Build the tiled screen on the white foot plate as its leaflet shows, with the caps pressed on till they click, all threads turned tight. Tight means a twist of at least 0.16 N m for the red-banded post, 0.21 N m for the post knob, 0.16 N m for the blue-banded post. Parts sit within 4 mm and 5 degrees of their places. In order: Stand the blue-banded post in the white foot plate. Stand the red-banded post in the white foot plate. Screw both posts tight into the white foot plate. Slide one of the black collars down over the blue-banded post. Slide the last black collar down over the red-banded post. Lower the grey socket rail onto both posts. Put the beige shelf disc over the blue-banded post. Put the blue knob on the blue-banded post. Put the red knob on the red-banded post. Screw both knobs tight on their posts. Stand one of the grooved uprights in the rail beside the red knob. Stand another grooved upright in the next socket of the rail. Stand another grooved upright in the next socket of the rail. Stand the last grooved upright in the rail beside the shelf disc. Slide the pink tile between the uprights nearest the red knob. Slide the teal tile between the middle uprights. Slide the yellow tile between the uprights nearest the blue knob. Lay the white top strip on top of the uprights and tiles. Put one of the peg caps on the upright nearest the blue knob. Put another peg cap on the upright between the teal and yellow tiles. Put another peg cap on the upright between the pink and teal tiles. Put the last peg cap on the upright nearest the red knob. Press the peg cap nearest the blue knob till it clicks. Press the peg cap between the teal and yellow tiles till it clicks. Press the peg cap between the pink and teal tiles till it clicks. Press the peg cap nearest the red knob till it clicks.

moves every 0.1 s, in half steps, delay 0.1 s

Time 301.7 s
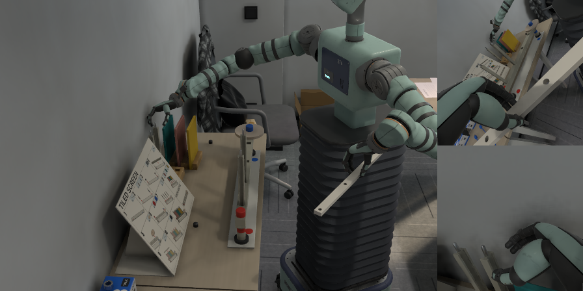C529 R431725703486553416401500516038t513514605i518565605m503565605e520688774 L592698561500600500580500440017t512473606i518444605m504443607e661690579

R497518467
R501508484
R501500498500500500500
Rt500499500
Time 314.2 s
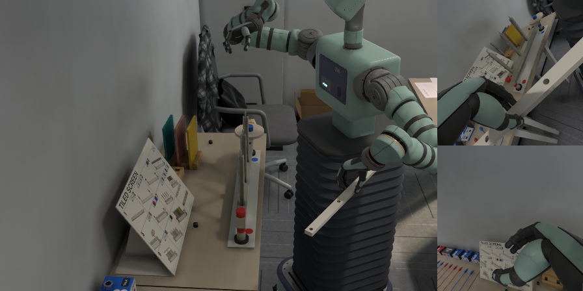C529 R511637661495554416401505510038t512514604i518565605m504565605e511652754 L584699542500600500579500439017t512473606i518444605m504443607e654690560

R503498514t500501500
R485514509t501503500i500498500m500499500
R465534507t501508499i500495500m500498500
R450550512t500502500i500499500m500499500
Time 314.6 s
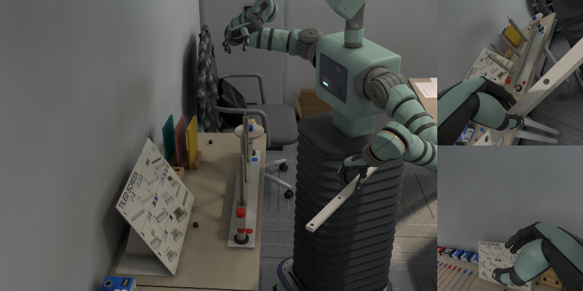C529 R510638664495553415401505510037t512515604i518564605m504565605e511654755 L585698544500600499579500439017t512473606i518444605m504443607e654690560

R441562520499502502500t500498500
R437568527e515592526
R436568528501502503500e520590522
R435568526
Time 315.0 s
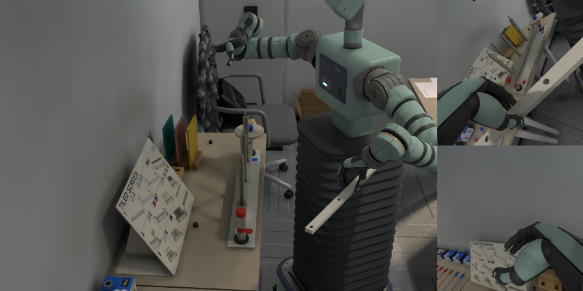C529 R495654667494553415401505510035t513516604i518563605m504564605e513672761 L584698543500600500579500439017t512473606i518444605m504443607e654690560

R434568523499502502500
R435570521499504502500
R434570523
R434570523
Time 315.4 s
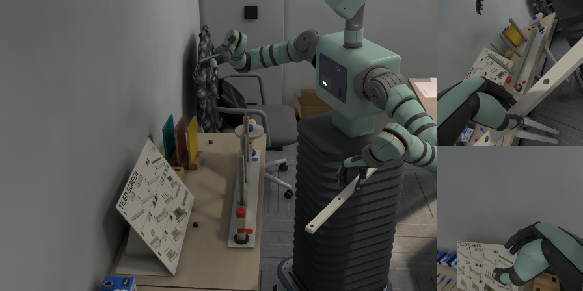C529 R482668671492553415401504511036t513515604i518563605m504564605e518688766 L584698543500600500579500439017t512473606i518444605m504443607e654690560

R436568524501502503500 L501496503
R435568526
R436568524499502502500
R434568523
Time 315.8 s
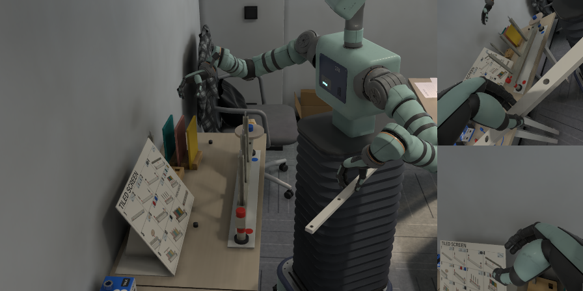C529 R467684676491553416401503512036t513515604i518563605m504564605e524698768 L584698543500600500579500439017t512473606i518444605m504443607e654690560

R434568523499504502500
R434568523
R434568523501502503500
R434568523
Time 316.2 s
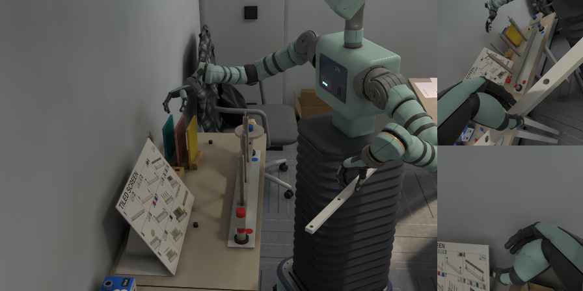C529 R449702681490553416401502513036t513515604i518563605m504564605e526703767 L584698543500600500579500439017t512473606i518444605m504443607e654690560

R434566523499502502500
R437564522499504502500
R441560520
R453546516
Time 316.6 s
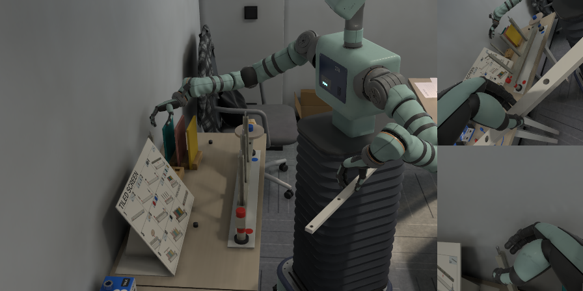C529 R435718686488553416401500514036t513515604i518563605m504564605e525704762 L584698543500600500579500439017t512473606i518444605m504443607e654690560

R468530511
R484512507
R496500502
R501496503
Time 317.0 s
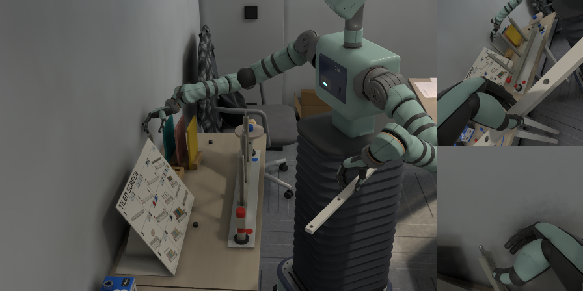C529 R428725688488553416401500514036t513515604i518563605m504564605e522702756 L584698543500600500579500439017t512473606i518444605m504443607e654690560

hold
R502498501
R498504487
R495512474
R495516466
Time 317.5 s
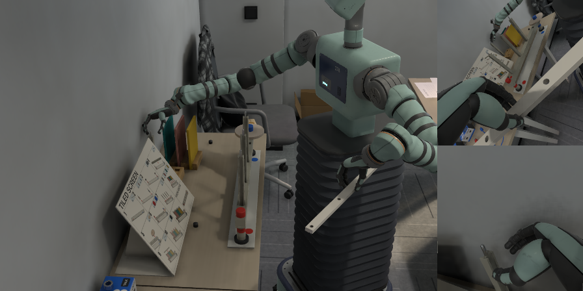C529 R428725686488553416401500515036t513515604i518563605m504564605e522702755 L584698543500600500579500439017t512473606i518444605m504443607e654690560

R496518465
R497516470
R498510480
R498504492
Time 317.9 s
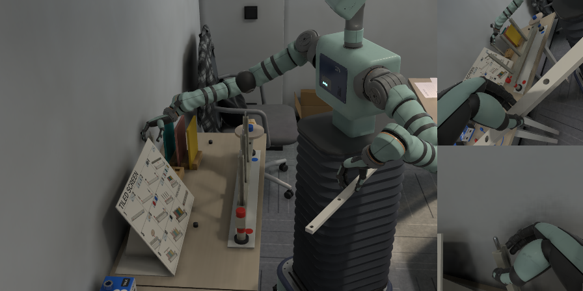C529 R427730678488553416401500515035t513515604i518563605m504563605e520703747 L584698543500600500579500439017t512473606i518444605m504443607e654690560

hold
R501498503500500500500
L501496503
hold
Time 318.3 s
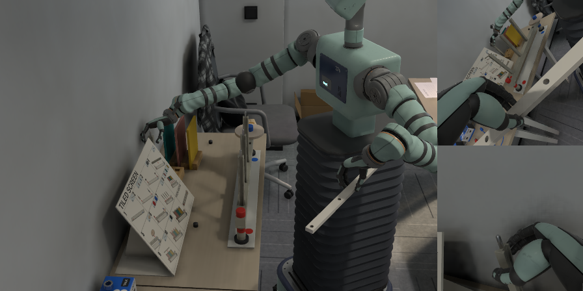C529 R427730677487553416401500515035t513515604i518563605m504562605e520703745 L584698543500600500579500439017t512473606i518444605m504443607e654690560

Rt501506500i500496500m500501500
Rt500505501i501497501
Rt501511499i501493499m500498500
Rt501512498i501493499m499497501
Rt501512498i500493499m499497501
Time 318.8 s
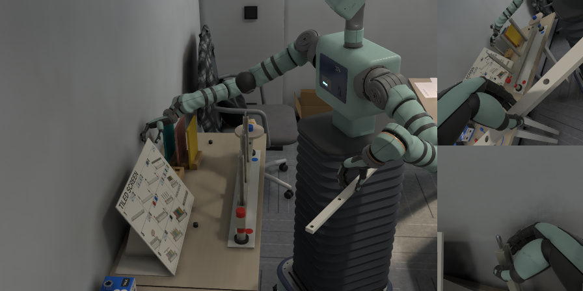C529 R427730677487553416401500515027t513521605i519560606m504562605e520703745 L584698543500600500579500439017t512473606i518444605m504443607e654690560

Rt501511498i500493498
Rt501511497
Rt500511497i499493498
Rt499511497
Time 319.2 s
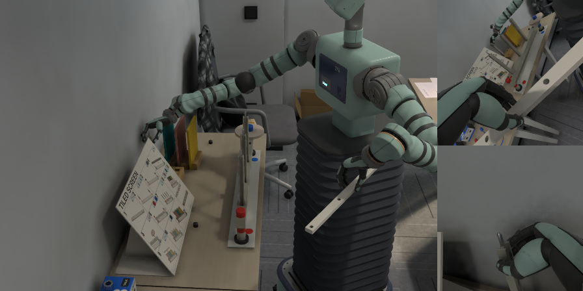C529 R426730677487553416401500515017t514529604i520557605m503559606e520703745 L584698543500600500579500439017t512473606i518444605m504443607e654690560

Rt499511496
Rt499511496i499493498m500498500
hold
hold
R501476503
